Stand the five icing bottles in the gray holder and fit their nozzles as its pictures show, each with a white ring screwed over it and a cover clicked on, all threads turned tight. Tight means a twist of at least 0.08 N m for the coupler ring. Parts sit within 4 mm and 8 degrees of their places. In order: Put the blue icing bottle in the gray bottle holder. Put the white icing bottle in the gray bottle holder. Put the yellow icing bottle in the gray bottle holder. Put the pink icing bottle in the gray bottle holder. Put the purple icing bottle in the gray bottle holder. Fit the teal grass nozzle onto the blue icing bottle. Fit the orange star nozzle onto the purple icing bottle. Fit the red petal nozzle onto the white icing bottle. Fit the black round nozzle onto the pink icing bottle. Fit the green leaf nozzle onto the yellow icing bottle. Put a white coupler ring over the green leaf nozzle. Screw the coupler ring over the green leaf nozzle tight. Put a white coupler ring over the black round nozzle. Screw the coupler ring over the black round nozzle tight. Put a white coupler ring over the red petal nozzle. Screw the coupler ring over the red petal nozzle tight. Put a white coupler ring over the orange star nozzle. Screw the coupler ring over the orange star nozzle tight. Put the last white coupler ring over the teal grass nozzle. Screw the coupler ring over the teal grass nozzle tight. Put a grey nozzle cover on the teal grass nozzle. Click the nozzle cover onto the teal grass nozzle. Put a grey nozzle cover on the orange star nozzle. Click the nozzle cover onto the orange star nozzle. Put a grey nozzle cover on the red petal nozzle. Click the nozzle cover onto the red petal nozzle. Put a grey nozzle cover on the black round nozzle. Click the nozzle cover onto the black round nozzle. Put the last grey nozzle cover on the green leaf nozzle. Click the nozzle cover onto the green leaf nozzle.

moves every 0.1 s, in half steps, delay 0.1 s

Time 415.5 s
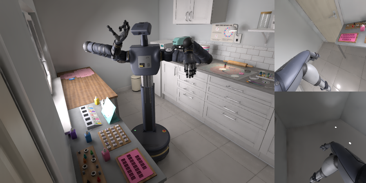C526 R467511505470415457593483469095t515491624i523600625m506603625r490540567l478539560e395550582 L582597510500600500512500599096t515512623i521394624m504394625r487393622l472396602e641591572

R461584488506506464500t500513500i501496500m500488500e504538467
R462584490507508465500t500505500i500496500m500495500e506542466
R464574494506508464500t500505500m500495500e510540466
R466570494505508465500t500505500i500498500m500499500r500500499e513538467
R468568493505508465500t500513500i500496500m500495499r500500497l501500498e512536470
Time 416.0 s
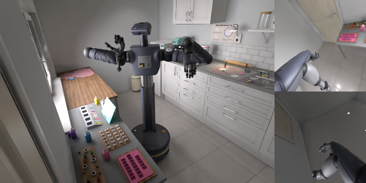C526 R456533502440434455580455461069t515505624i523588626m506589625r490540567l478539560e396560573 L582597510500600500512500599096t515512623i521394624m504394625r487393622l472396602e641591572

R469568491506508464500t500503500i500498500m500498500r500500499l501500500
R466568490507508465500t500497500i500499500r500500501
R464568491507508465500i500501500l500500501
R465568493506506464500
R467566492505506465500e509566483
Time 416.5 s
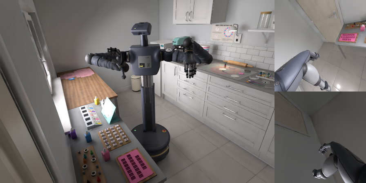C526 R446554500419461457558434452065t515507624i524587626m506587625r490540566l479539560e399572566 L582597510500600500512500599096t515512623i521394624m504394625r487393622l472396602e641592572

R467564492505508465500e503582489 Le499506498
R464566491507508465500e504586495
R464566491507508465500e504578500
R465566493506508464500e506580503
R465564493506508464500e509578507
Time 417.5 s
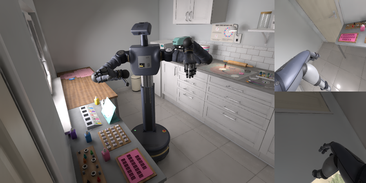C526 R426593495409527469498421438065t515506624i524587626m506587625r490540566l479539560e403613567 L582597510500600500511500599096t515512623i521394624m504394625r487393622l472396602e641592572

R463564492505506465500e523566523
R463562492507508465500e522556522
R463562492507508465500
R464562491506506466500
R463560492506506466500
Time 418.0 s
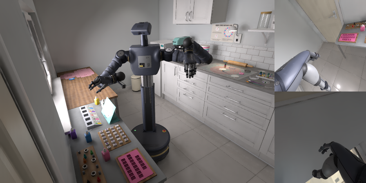C526 R416612493422558477468431435066t515506624i524587626m506587625r490540566l479539560e408629573 L582597510500600500512500599096t515512623i521394624m504394625r487393622l472396602e641591572

R463562492506508464500
R463562492506508464500
R463560492506506466500
R463558492506506466500
R463560492507508465500e497508511
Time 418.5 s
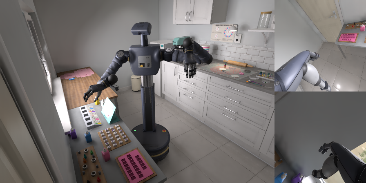C526 R406630491444582486443450434066t515506624i524587626m506587625r490540566l479539560e409635577 L582597510500600500512500599096t515512623i521394624m504394625r487393622l472396602e641591572

R465560493506508464500
R465558493505506465500
R463558492506506466500
R463556492506508466500
R465556493506508464500
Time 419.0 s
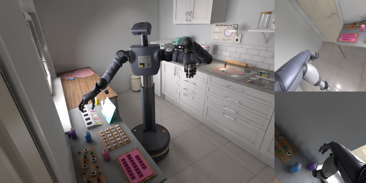C526 R397647489475597495426477437066t515506624i524587626m506587625r490540566l479539560e409637580 L582597510500600500512500599096t515512623i521394624m504394625r487393622l472396602e641592572

R468552493506506464500
R471546494505506469500
R482526497503504482500
hold
hold
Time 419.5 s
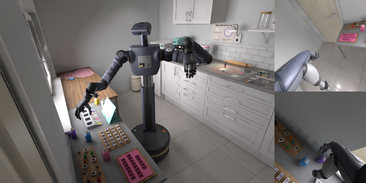C526 R391659488501600500420501440066t515506624i524587626m506587625r490540566l479539560e410637579 L582597510500600500512500599096t515512623i521394624m504394625r487393622l472396602e641592572

hold
R498514497500502500500
R495532491500504500500
R493554488500504500500
R492572486500504500500
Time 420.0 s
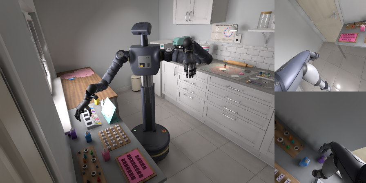C526 R391662487501600500419501441066t515506624i524587626m506587625r490540566l479539560e411638579 L582597510500600500512500599096t515512623i521394624m504394625r487393622l472396602e641592572

R492580486498504501500
R492576486498504501500
R494558490500506500500
R496536493
R498518497498502501500
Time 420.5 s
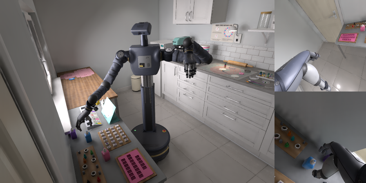C526 R389682483501600500416501445066t515506624i524587626m506587625r490540566l479539560e416640577 L582597510500600500512500599096t515512623i521394624m504394625r487393622l472396602e641592572

hold
hold
hold
hold
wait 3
R498522501500502500500t500505500i500496500m501495500
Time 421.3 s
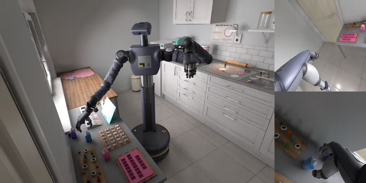C526 R388684483500600500416500446066t515506624i524587626m506587625r490540566l479539560e417641577 L582597510500600500512500599096t515512623i521394624m504394625r487393622l472396602e641592572

R497544499500504500500e505502497
R499554498500504500500t500505500i500496500m500495500
R499552498500504500500t500505500i500495500m500495500
R502546499t500504500i500495500m500495500
R500538500500502500500t500504500i500495500m500495500
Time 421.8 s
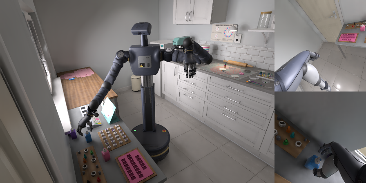C526 R388695483500600500415500448055t515512624i524582626m506581625r490540566l479539560e419641576 L582597510500600500512500599096t515512623i521394624m504394625r487393622l472396602e641592572

R500526500t500504500i500495500m500495500
R500516500t500504500i500495500m500495500
Rt500504500i500495500m500495500
Rt500504500i500494500m500495500
Rt499500500i500494500m500495500
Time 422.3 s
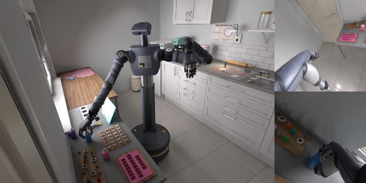C526 R388701482500600500414500449041t515517624i524574626m506573625r490540566l479539560e421642575 L582597510500600500512500599096t515512623i521394624m504394625r487393622l472396602e641592572

Rt500501500i500499500m500499500
Rt500507499i500498499m500498499r500500499l500500499
Rt501514498i499497499m500496498r500500497l500500497
R500484500t501517497i499494499m500494498l501500497
R499466503i499493499m499493498r500500497
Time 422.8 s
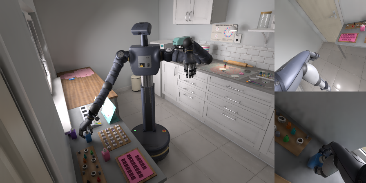C526 R388701482500600500414500449038t515518624i524572625m507572625r490540565l478539559e421642575 L582597510500600500512500599096t515512623i521394624m504394625r487393622l472396602e641592572

R494450513i499491498m499491497r500500497l501501498
R488444530l501501498
R475456559r500500497l500500498
R467474585500502500500t501515497m500492498r500500497l500500498
R460486598e448514593
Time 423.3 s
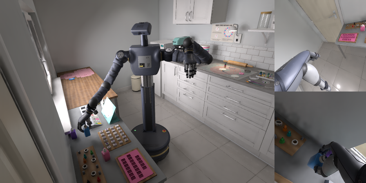C526 R385690489500600500414500449037t515519624i523571625m506571625r490540561l479540555e414644583 L582597509500600500512500599096t515512623i521394624m504394625r487393622l472396602e641592572

R459490599r500501497l500501498e448506596
R459492599e455500596
R460494601500502500500e460494598
R460494601r500501498l500501498
R460496601
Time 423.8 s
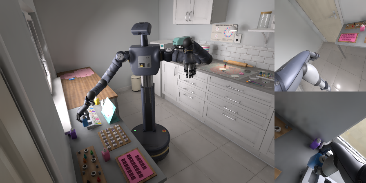C526 R374687517500600499413500450037t515519624i523571625m506571625r490541558l478541552e402645611 L582597510500600500512500599096t515512623i521394624m504394625r487393622l472396602e641592572

R459496599502502499500
R459496599i500493499r500502499
R459494599
R460496601
R461496600
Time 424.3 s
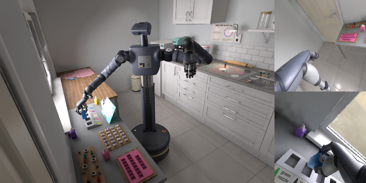C526 R362686545500600500413500451037t515519624i524571626m506571625r490543556l478542551e395639638 L582597510500600500512500599096t515512623i521394624m504394625r487393622l472396602e641592572

R460496601500502500500
R460496601
R460496601e521474576
R460496601503502501500e523472570
R460496598e528474563
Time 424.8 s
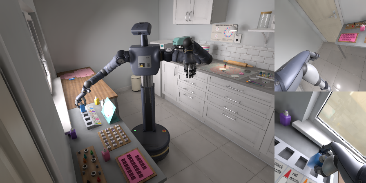C526 R351685573500600499412500452037t515519624i524571626m506571625r490543555l478542551e400632661 L582597510500600500511500599096t515512623i521394624m504394625r487393622l472396602e641592572

R463500591500502500500e528478555
R467506582e532494542
R476512558e533516520
R486518531e524518505
R495514512e510508501
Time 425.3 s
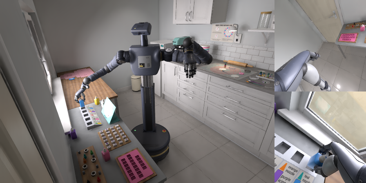C526 R342686596500600500412500453037t515519624i524571626m506571625r490543555l478542551e408629674 L582597510500600500512500599096t515512623i521394624m504394625r487393622l472396602e641592572

hold
hold
hold
hold
R501510497
R501520497500498500500
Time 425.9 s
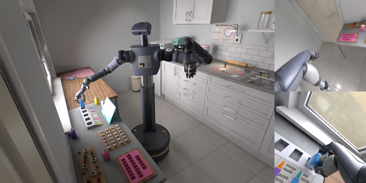C526 R341688597500600500412500453037t515519624i524571626m506571625r490543555l478542551e409630674 L582597510500600500511500599096t515512623i521394624m504394625r487393622l472396602e641592572

R502522499
R500520500
R500522500
R500522500
R500524500
